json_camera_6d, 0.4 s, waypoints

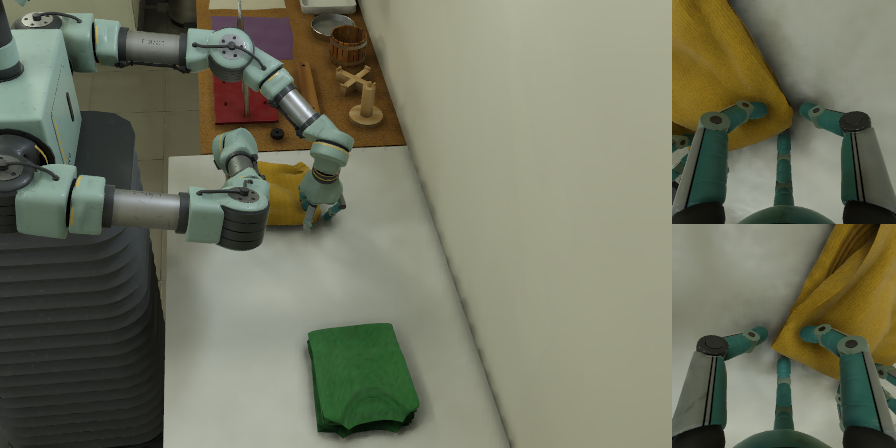R -203 -13 1651, 0 58 82, 99 -12 8, 43, tips 0 -29 147, 26 15 146, -26 14 146. L -50 -20 1671, -18 59 79, 98 0 22, 44, tips 0 29 147, 26 -15 146, -26 -15 147. Base. Camera 1995, 6 -70 -71
{"right": {"position": [-0.203, -0.013, 1.651], "rotation": [-0.146, -0.807, 0.571, 0.989, -0.121, 0.082], "gripper": 0.043, "thumb": [0.000, -0.029, 0.147], "index": [0.026, 0.015, 0.146], "middle": [-0.026, 0.014, 0.146]}, "left": {"position": [-0.050, -0.020, 1.671], "rotation": [-0.132, -0.811, 0.570, 0.976, -0.005, 0.219], "gripper": 0.044, "thumb": [0.000, 0.029, 0.147], "index": [0.026, -0.015, 0.146], "middle": [-0.026, -0.015, 0.147]}, "base": [0.000, 0.000, 0.000]}

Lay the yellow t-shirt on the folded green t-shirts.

{"right": {"position": [-0.203, -0.011, 1.653], "rotation": [-0.146, -0.807, 0.572, 0.989, -0.121, 0.082], "gripper": 0.041, "thumb": [0.000, -0.027, 0.147], "index": [0.024, 0.014, 0.146], "middle": [-0.024, 0.013, 0.147]}, "left": {"position": [-0.050, -0.018, 1.673], "rotation": [-0.132, -0.810, 0.571, 0.976, -0.005, 0.218], "gripper": 0.041, "thumb": [0.000, 0.027, 0.147], "index": [0.024, -0.014, 0.146], "middle": [-0.024, -0.014, 0.146]}, "base": [0.000, 0.000, 0.000]}
